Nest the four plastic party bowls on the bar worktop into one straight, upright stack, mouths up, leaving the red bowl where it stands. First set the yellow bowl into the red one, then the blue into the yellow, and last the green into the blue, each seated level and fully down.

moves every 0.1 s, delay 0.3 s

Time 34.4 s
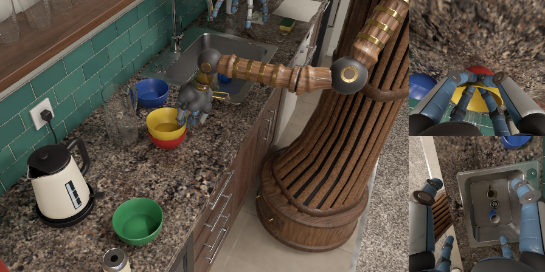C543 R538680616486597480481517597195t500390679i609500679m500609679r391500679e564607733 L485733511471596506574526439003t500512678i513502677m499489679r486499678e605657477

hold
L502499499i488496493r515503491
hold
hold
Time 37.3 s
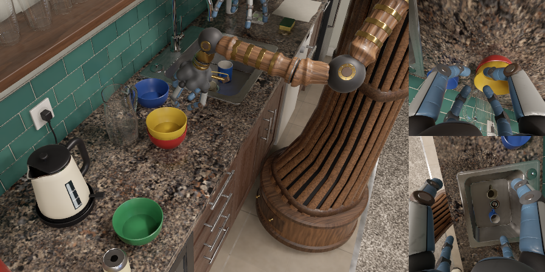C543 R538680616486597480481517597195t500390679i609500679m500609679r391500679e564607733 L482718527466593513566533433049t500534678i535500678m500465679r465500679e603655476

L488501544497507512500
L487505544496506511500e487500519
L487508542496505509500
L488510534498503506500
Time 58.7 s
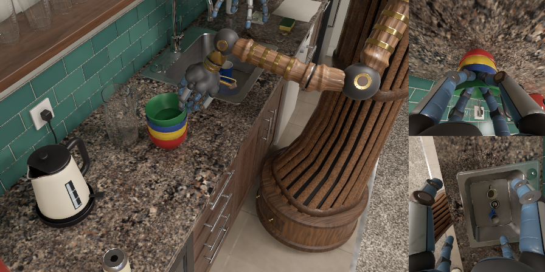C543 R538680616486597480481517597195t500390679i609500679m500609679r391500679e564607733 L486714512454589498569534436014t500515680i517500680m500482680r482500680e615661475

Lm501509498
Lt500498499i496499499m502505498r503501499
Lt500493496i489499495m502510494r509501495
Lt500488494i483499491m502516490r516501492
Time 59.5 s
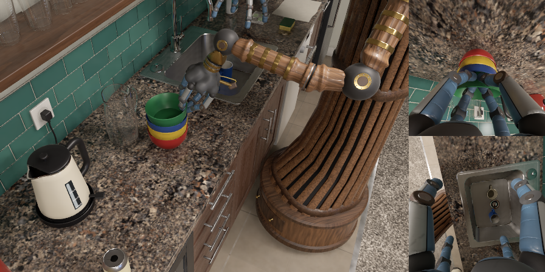C543 R538680616486597480481517597195t500390679i609500679m500609679r391500679e564607733 L486714512455589498569534436005t500513678i514501679m498489679r485499678e615661475

L501503499499500496500i487499493
L501502499
L501501499500500499500t500492495i486499492m503512493
Lt500490495i484499491m503514492r513502493
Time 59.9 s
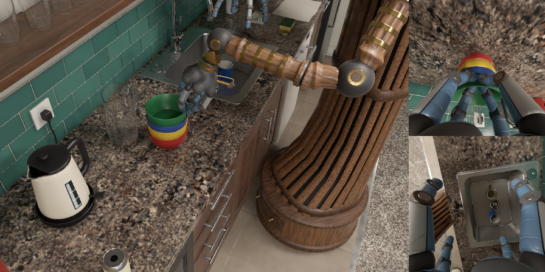C543 R538680616486597480481517597195t500390679i609500679m500609679r391500679e564607733 L485717512462592497572527436004t500513678i513501679m498489679r486499678e610658474

Lt500489494i483499490m503516491r514502492
Li482499489m503517490r515502491
L501499499
Lm503516490
hold
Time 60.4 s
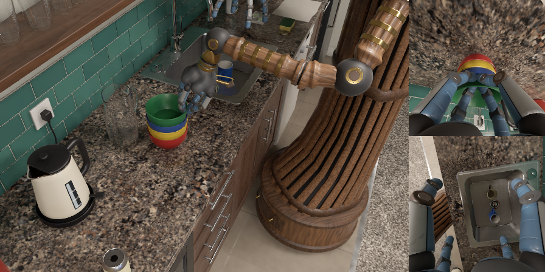C543 R538680616486597480481517597195t500390679i609500679m500609679r391500679e564607732 L486717512464593496572526436003t500513678i513501679m498490679r486499678e608657474

hold
Lt500491495i484499491m502514492r512502493
Lt500496498i493500497m501506497r505501498
Lt500501500i501500500m500499500r499500500
Lt500501500i501500500m500499500r499500500
Lt500502499i502500499m500498499r498500499
Lt500502499i502500499m501498499r498500499
Lt500505500i505500500m501495500r496500500
Lt500511501i511499500m502486500r491501501
Lt500509501i509499501
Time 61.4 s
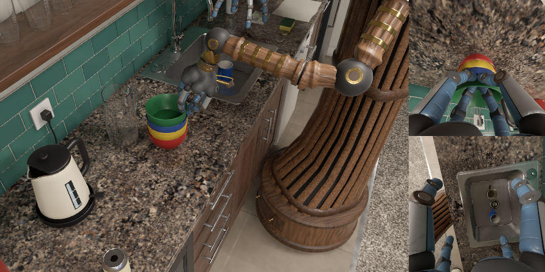C543 R538680616486597480481517597195t500390679i609500679m500609679r391500679e564607733 L485717511464593496572526436008t500515678i515501679m498487679r484499678e608657474

Li506499500m501491500r495501501
Lt500501500m500497500
hold
Lm500501500
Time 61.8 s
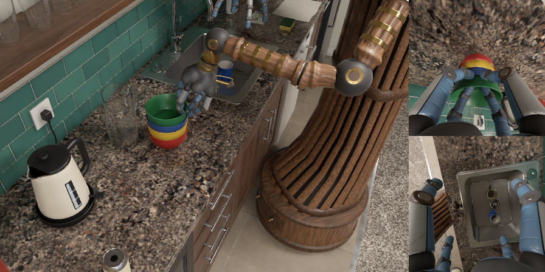C543 R538680616486597480481517597195t500390679i609500679m500609679r391500679e564607733 L485717511463593496572526436029t500525679i524501679m500476678r476500678e608657474

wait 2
L503493500t500505500i505500500m500495500r495500500
L505485500t500510500i510500500m500490500r490500500
L510473500
L517464501500500502500t500501500i502499500m500498500r498500500
L529464502500500504500t500503500i504499500m500496500r496500500
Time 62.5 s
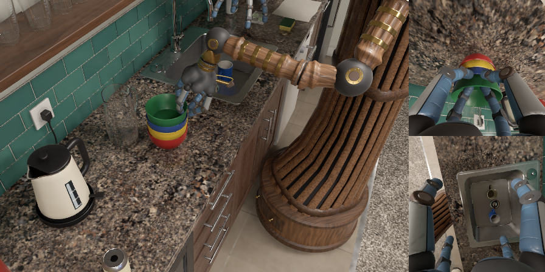C543 R538680616486597480481517597195t500390679i609500679m500609679r391500679e564607733 L485717512464593496572526436030t500525679i525500678m500475679r475500679e608657474

L540470503499500506500t500508500i508500500m500491500r491500500e535513494
L543481502499500507500t500515500i515500500m500485500r485500500e541517499
L541491502499500507500t500517500i518500501m500482501r482500500e544519505
L539497503500500506500t500518500i519500501m500481501r481500500e543518508
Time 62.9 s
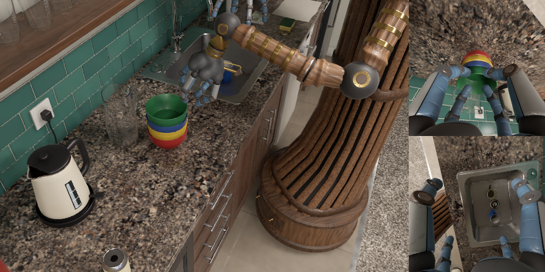C543 R538680616486597480481517597195t500390679i609500679m500609679r391500679e564607733 L493702512460592496571528436045t500533679i533500678m500468678r468500679e614659472

L537500503500500504500t500518500i519500500m500481500r481500500e541514507
L532502503499500503500t500518500i519500500m500481500r481500500
L523502502t500518500i519500500m500481500r481500500
L514502501500499500500t500518500i519500500m500481500r481500500
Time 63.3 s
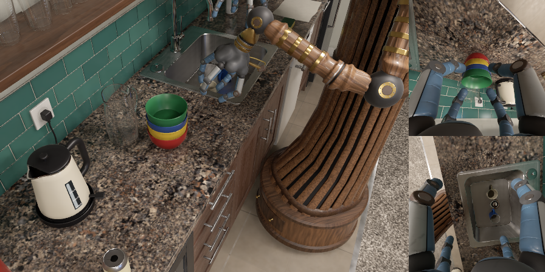C543 R538680616486597480481517597195t500390679i609500679m500609679r391500679e564607733 L510696514450586496567536435083t500552679i551500679m500449679r450500679e635667473

Lt500518500i519500500m500481500r481500500
Lt500518500i519500500m500481500r481500500
Lt500518500i519500500m500481500r481500500
Lt500514500i519500499m500481499r481500499
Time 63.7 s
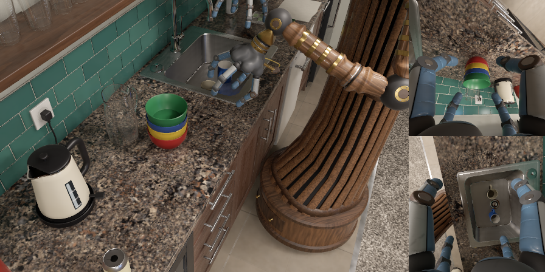C543 R538680616486597480481517597195t500390679i609500679m500609679r391500679e564607732 L520697515447584495566538435128t500574679i573500679m500427679r427500679e646670474

Lt500516500i518500499m500482499r481500499
Lt500513500i513500500m500487500
Li508500500m500492500
hold
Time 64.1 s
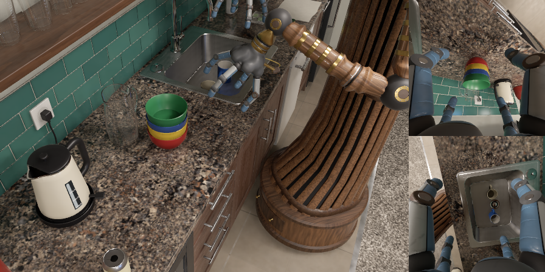C543 R538680616486597480481517597195t500390679i609500679m500609679r391500679e564607732 L520697515447585495567537435173t500597679i596500679m500404680r404500679e646670474

hold
hold
hold
hold
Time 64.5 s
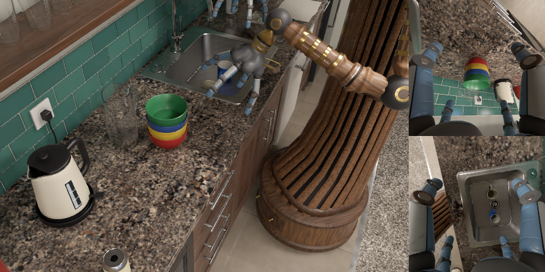C543 R538680616486597480481517597195t500390679i609500679m500609679r391500679e564607732 L520697515447585495567537435195t500610679i610500679m500390679r391500678e646670474

hold
hold
hold
hold
